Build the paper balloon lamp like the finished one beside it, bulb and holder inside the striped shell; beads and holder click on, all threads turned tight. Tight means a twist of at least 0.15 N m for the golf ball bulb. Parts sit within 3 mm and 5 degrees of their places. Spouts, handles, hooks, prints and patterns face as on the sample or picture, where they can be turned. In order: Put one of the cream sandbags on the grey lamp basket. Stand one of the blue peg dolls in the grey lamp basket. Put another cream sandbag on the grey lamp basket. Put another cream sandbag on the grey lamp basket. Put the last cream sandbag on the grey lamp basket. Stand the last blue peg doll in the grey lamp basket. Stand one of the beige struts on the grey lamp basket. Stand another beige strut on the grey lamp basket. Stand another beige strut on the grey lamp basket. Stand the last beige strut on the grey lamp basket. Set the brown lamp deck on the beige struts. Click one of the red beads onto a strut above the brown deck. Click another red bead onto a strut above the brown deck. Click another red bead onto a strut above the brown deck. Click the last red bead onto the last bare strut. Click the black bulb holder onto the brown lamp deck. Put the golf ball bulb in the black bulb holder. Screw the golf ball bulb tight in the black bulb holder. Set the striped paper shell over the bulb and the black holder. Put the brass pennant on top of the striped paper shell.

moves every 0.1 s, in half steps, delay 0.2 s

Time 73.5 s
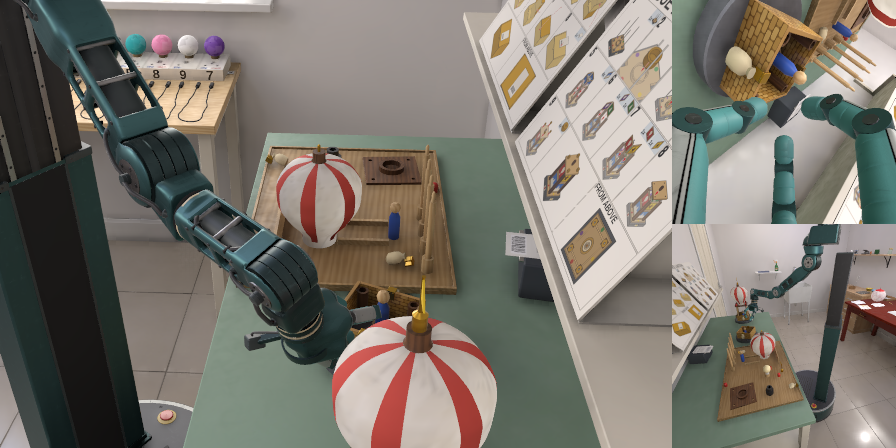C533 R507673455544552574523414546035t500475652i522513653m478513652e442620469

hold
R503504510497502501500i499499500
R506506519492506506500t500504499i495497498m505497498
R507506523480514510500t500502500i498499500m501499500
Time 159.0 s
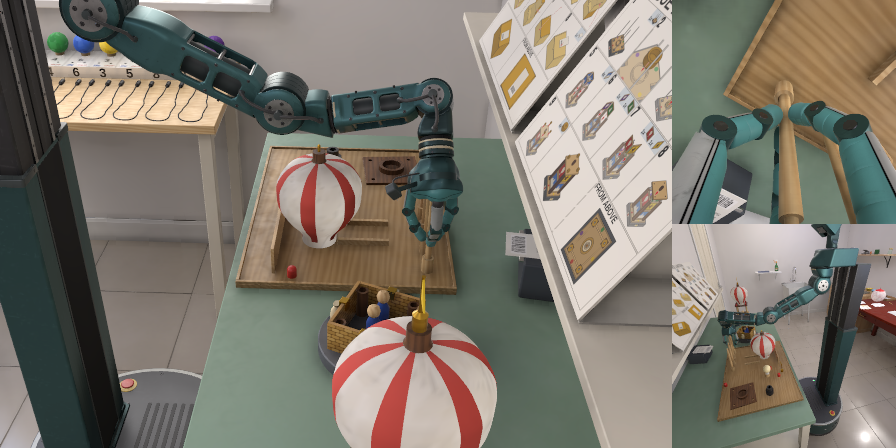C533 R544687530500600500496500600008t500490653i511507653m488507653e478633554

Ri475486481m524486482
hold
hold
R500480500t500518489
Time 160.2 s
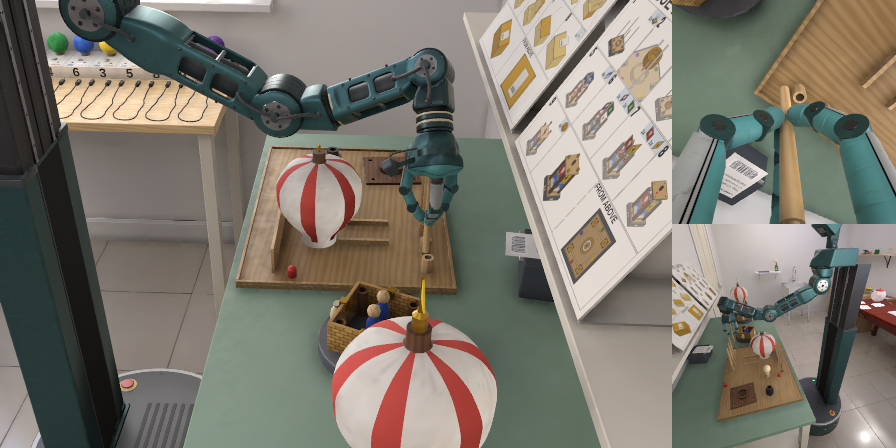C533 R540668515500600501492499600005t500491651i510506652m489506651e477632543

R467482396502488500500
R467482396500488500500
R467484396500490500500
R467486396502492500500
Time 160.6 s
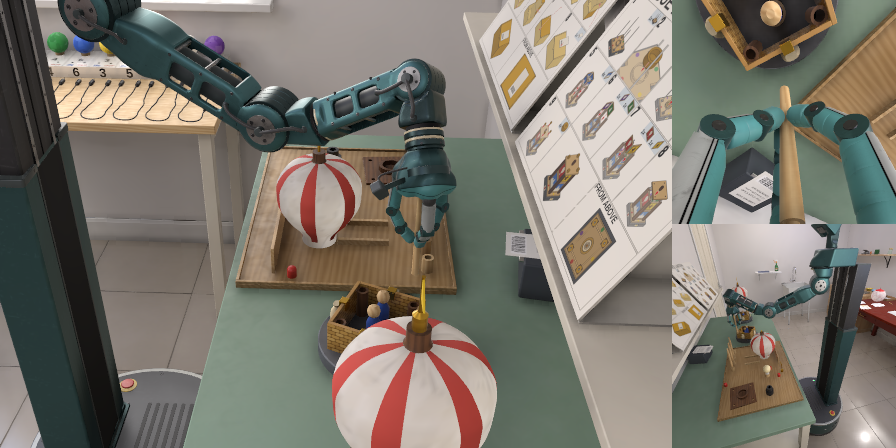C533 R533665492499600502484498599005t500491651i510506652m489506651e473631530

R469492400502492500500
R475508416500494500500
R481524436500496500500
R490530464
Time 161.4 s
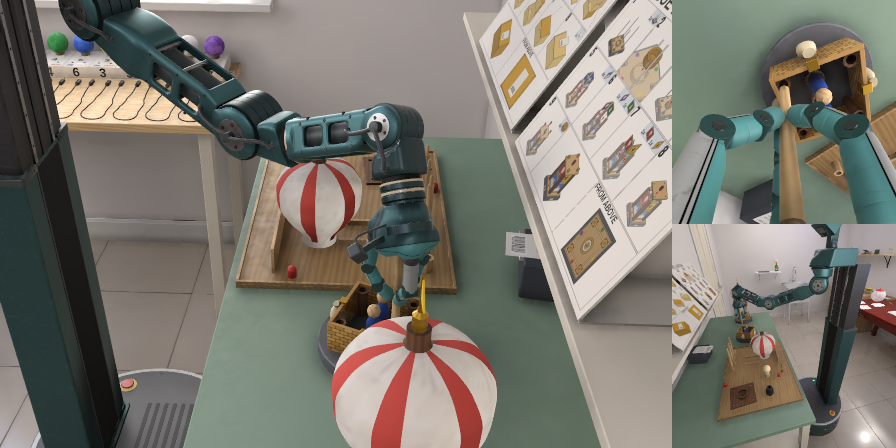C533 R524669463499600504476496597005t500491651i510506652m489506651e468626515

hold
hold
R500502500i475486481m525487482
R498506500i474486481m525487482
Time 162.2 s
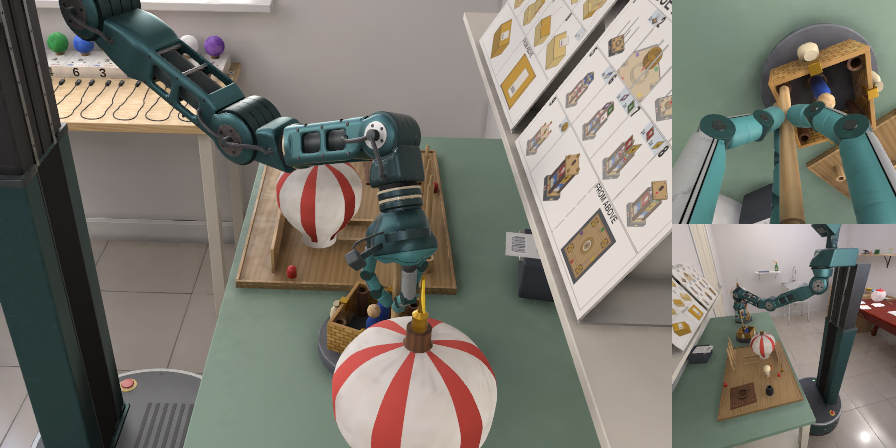C533 R524671463500600503476497597005t500492651i510506652m489506651e467628515

Ri474486481m525488482
Ri474486481m525488482
Ri474486481m525488482
Ri474486481m525488482
R500506502i474486481m525488483
R500516502i474486481m525488483
R500528502i474486481m525488483
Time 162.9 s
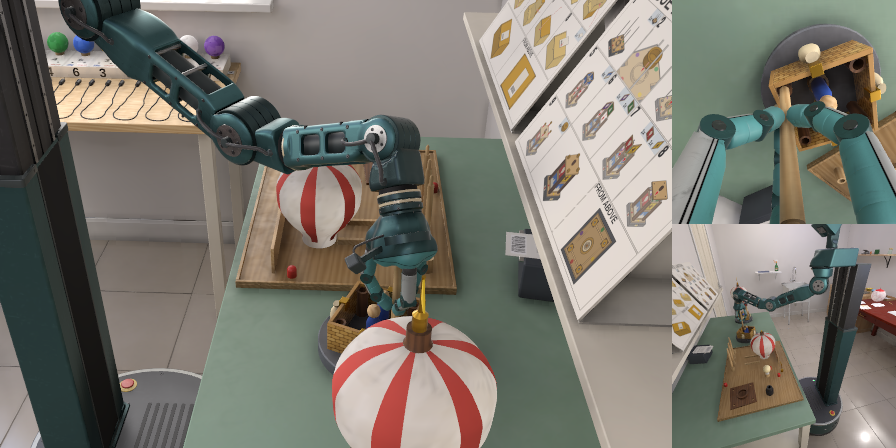C533 R524671463500600503476497597005t500492651i510506652m489506651e467628515

R500540500i474487481m525488482
R500550500i474487481m525488482
R500552502i474487481m525488482
R500550502i474487481m525488482
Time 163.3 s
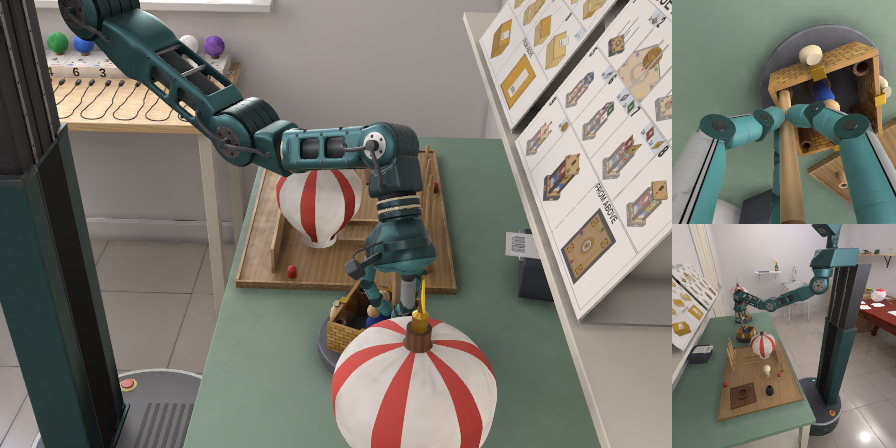C533 R524676463500600503476498597005t500492651i510506652m489506651e466630516

R500544502i474487481m525488482
R500534502t500517490i474487481m525488483
R500524502i474487481m525488483
Ri474487481m525488483
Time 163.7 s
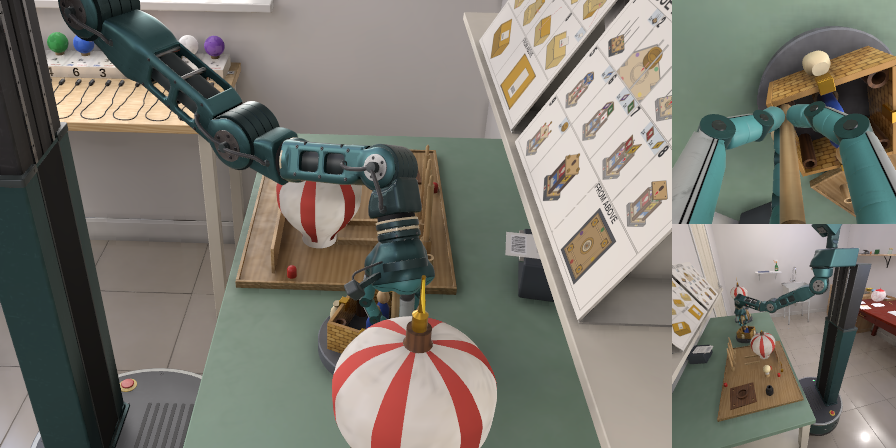C533 R524683463500600502476498597005t500492651i510506651m489506651e466631516

Ri474487482m525488483
Ri474487482m525488483
R500522502t500519488
R500510502
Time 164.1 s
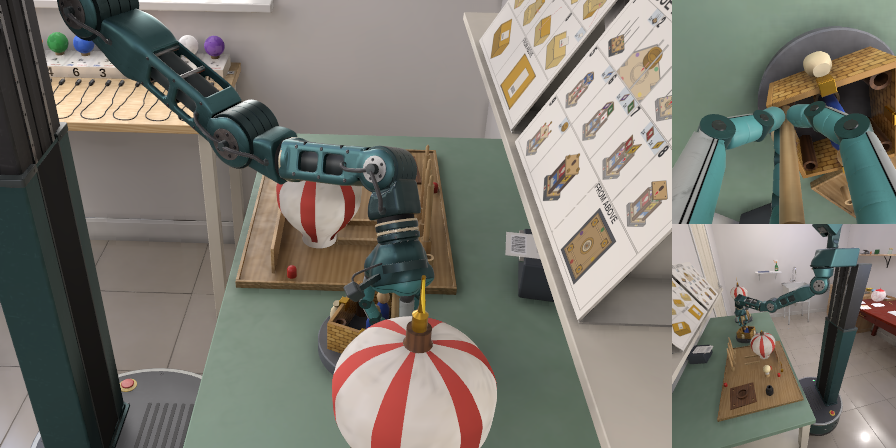C533 R524683463500600502476498597005t500492651i510506651m489506651e466630516

R500500502t500514492i481489488m518489488
R500498502t500505498i493496497m507496497
Rt500499500i500500499m499500500
Rt500499500i501500500
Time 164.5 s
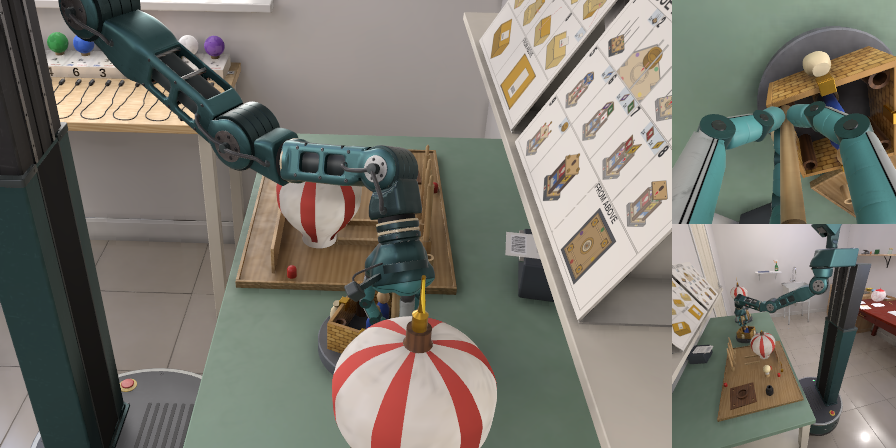C533 R524683463500600503476497597006t500491651i511506652m489506651e466631516

Rt500499499i501501499m499501499
Rt500498499i502501499m499501499
Rt500494500i504502500m496502500
Rt500492500i505503500m495503500
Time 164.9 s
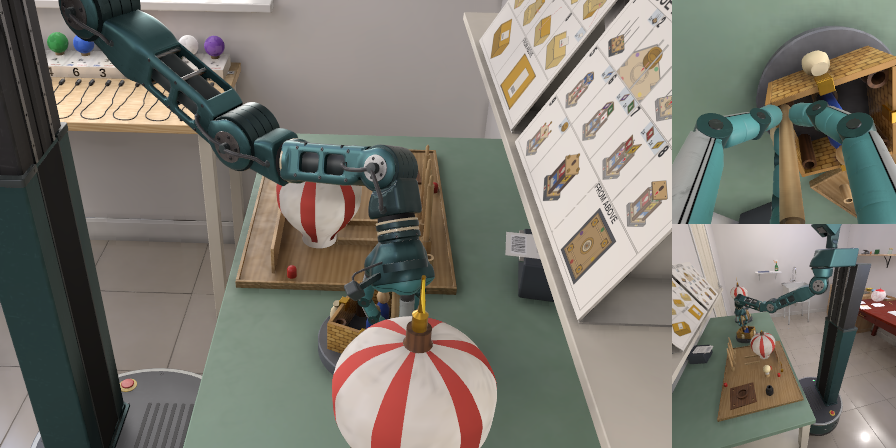C533 R524683463500600503476497597011t500488652i513507652m487507651e466631516

Rt500494501i503502501m496502501
Rm499501501
hold
hold
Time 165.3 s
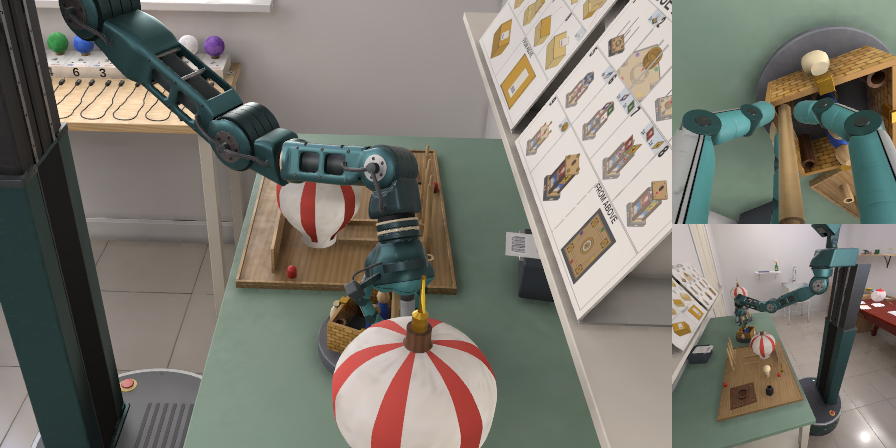C533 R524683463500600503476497597022t500481652i517510652m483510652e466631516

hold
R500482500
R500460498
R500434498
R500414498
R500400498
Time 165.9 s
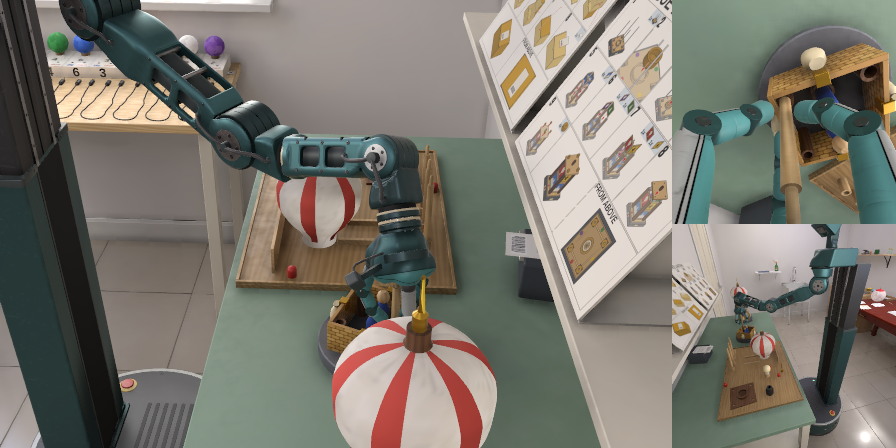C533 R524675463500600503476497597022t500481652i517510652m483510652e466629516

R500398502
R508414530
R517434562t500498500i502501500m498501500
R525464588
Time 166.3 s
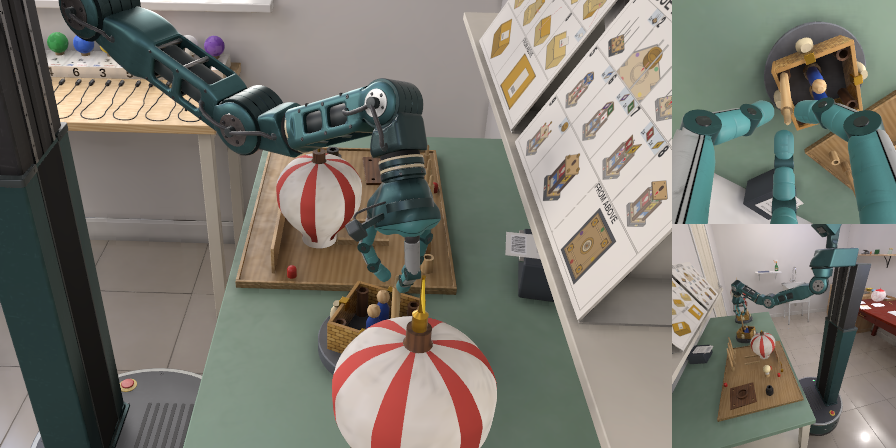C533 R524656463500600503476497597022t500481652i517510652m483510652e469623514

R529486602498500500500
R529500606
R527504604
R527504602500498502500
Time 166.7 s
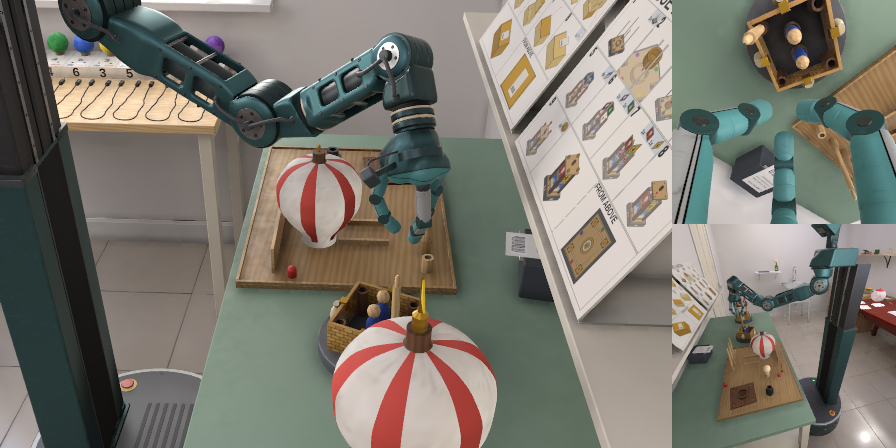C533 R530649486500600502476499597025t500479652i518511652m482511652e475625526

R529502602
R529502604
R527504606498500500500
R527504604
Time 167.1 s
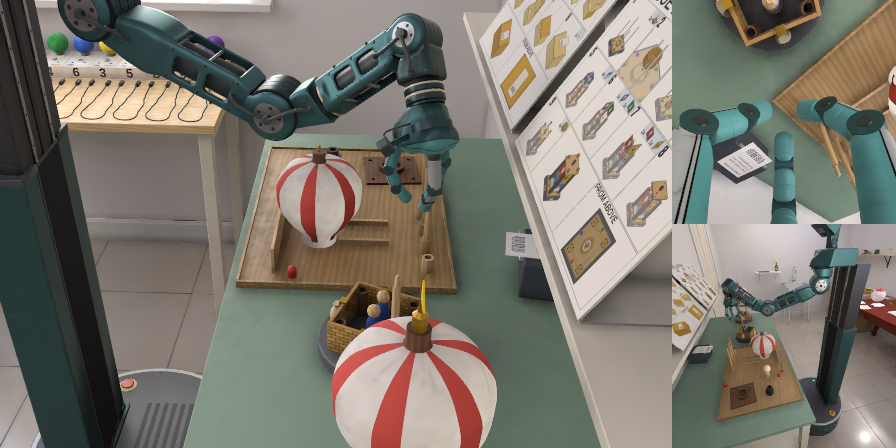C533 R536650508500600501475499597026t500479652i518511652m482511652e478628539

R527504604
R527506600
R527510596
R523518582
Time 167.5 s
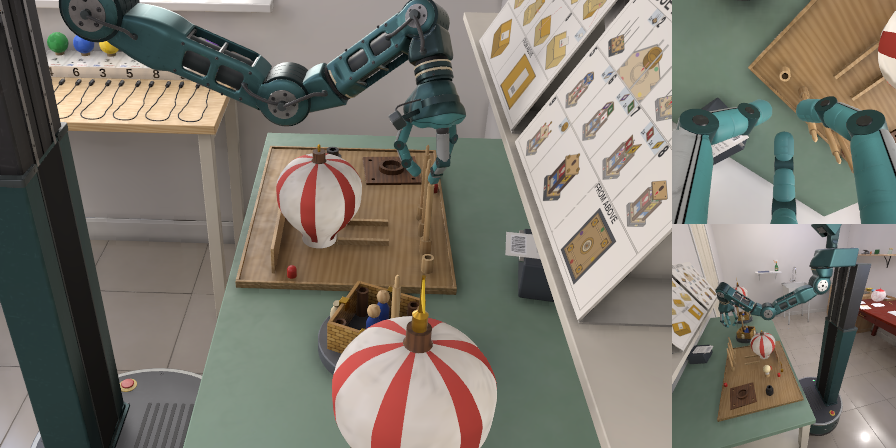C533 R542651531500600500475500597026t500479652i518511652m482511652e481627553

R517528562
R510532534500500500500
R504530514
R500518502
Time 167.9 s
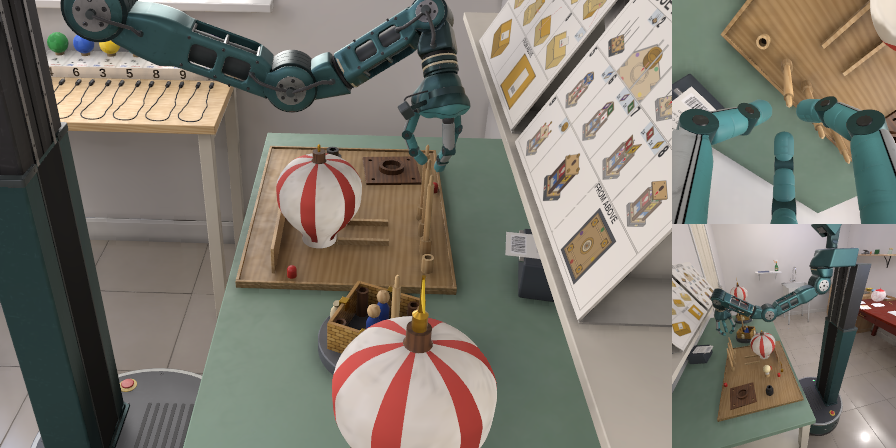C533 R546655545500600500475500597026t500479652i518511652m482511652e482626560

hold
hold
hold
R496512498
R494528498
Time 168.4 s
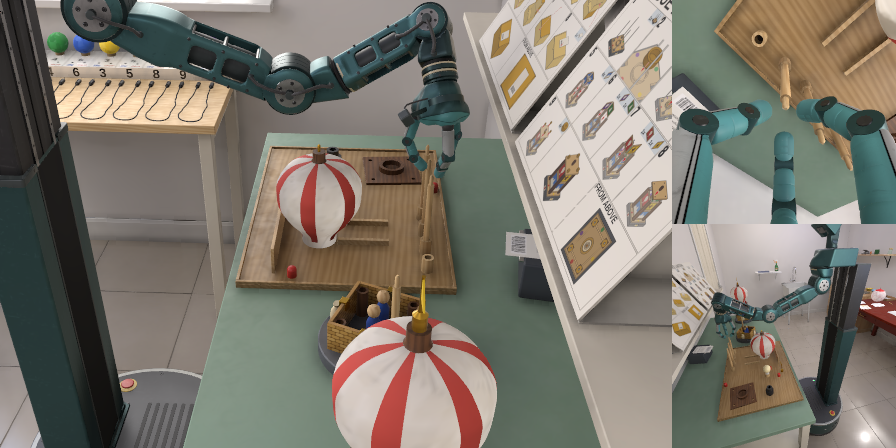C533 R546659545500600500475500597026t500479652i518511652m482511652e481627561

R496550498
R498566500
R498576500
R500574500
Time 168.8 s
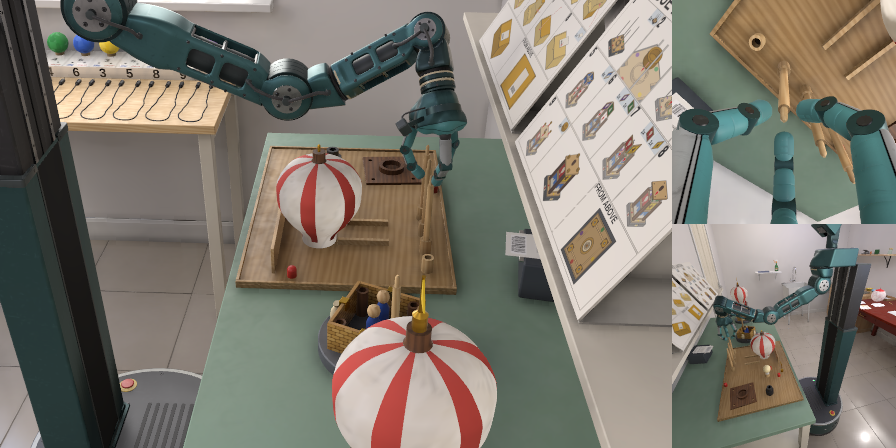C533 R545667545500600500475500597026t500479652i518511652m482511652e479632561

R500566500
R500556500
R500540500
R500526500
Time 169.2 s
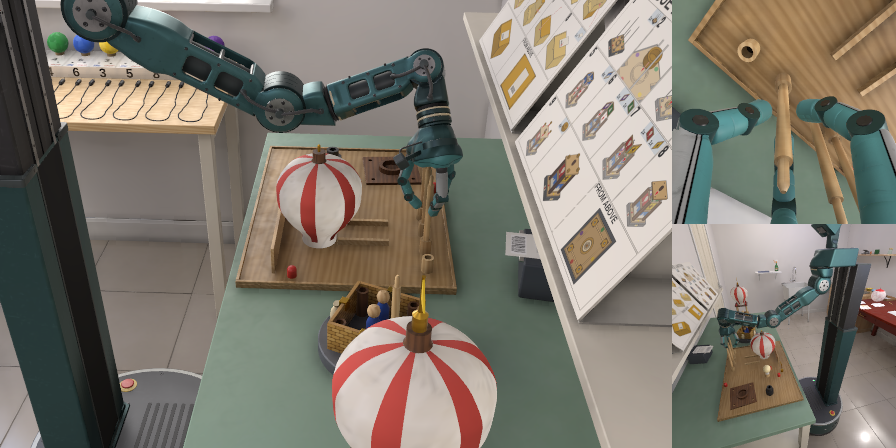C533 R545682545499600500475500597026t500479652i518511652m482511652e476637561

R500512500
hold
hold
Rt500503500i498499500m502499500
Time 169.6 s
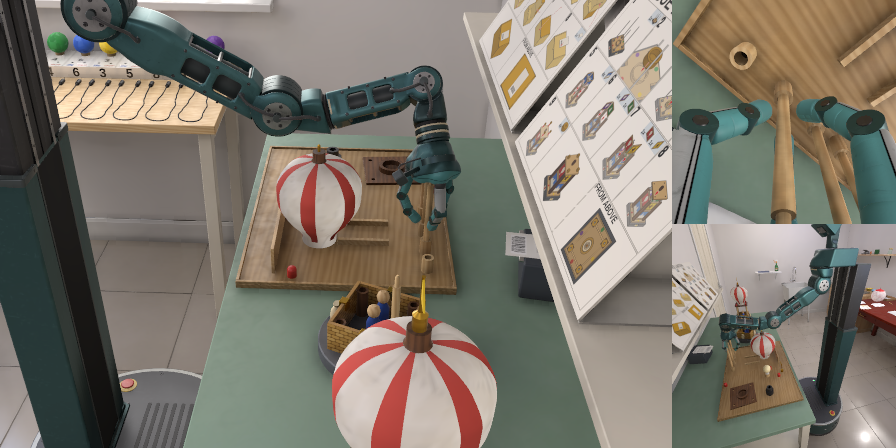C533 R545687545500600500475500597026t500479652i518511652m482511652e476638561

Rt500505500i496498500m504498500
hold
Rt500505500i496498500m504498500
Rt500505500i496498500m504498500
Rt500505500i496498500m504498500
